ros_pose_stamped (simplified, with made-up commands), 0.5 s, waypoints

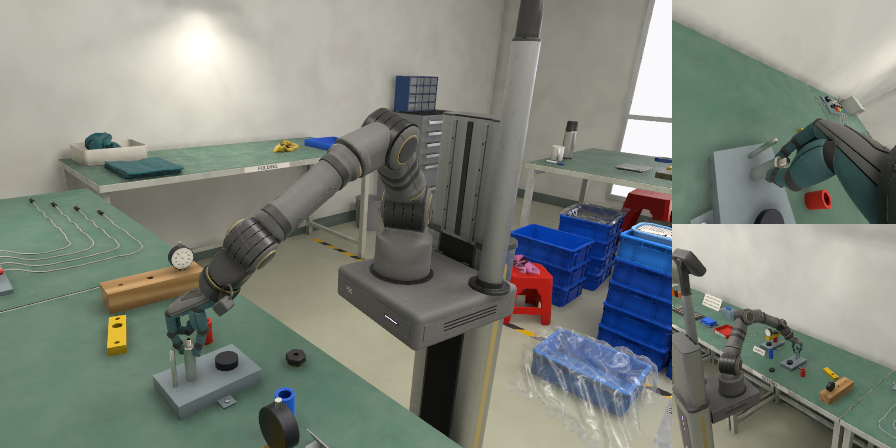R 582 91 885, 0 0 -100, 70 -71 0, 6, tips 13 26 105, 14 51 106, 5 38 58. Base. Camera 744 762 1324, -52 -79 -32, -84 54 3
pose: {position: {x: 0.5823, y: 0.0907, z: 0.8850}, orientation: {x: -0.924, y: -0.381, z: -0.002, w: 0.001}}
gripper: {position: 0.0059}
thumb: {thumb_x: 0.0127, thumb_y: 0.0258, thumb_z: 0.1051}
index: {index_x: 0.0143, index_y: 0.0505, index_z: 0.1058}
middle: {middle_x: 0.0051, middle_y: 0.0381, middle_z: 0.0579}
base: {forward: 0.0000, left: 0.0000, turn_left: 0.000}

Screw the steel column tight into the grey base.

pose: {position: {x: 0.5823, y: 0.0912, z: 0.8848}, orientation: {x: -0.923, y: -0.386, z: -0.001, w: -0.001}}
gripper: {position: 0.0128}
thumb: {thumb_x: 0.0096, thumb_y: 0.0219, thumb_z: 0.1043}
index: {index_x: 0.0163, index_y: 0.0554, index_z: 0.1054}
middle: {middle_x: 0.0051, middle_y: 0.0380, middle_z: 0.0570}
base: {forward: -0.0001, left: 0.0009, turn_left: 0.000}
